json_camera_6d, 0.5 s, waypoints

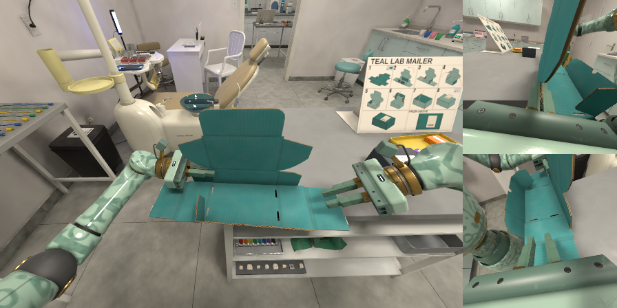R 237 107 411, -78 40 47, 9 -68 73, 20. L -60 53 507, 100 9 -3, -9 77 -63, 3. Base. Head 0 43. Camera 1294, 0 -73 -68
{"right": {"position": [0.237, 0.107, 0.411], "rotation": [-0.615, -0.616, -0.492, 0.093, -0.677, 0.730], "gripper": 0.020}, "left": {"position": [-0.060, 0.053, 0.507], "rotation": [0.030, -0.632, -0.775, -0.091, 0.770, -0.632], "gripper": 0.003}, "base": [0.000, 0.000, 0.000], "head": [0.002, 0.751]}

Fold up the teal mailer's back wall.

{"right": {"position": [0.237, 0.106, 0.412], "rotation": [-0.618, -0.611, -0.495, 0.089, -0.680, 0.728], "gripper": 0.020}, "left": {"position": [-0.061, 0.078, 0.502], "rotation": [0.015, -0.219, -0.976, -0.070, 0.973, -0.220], "gripper": 0.000}, "base": [0.000, 0.000, 0.000], "head": [0.002, 0.751]}
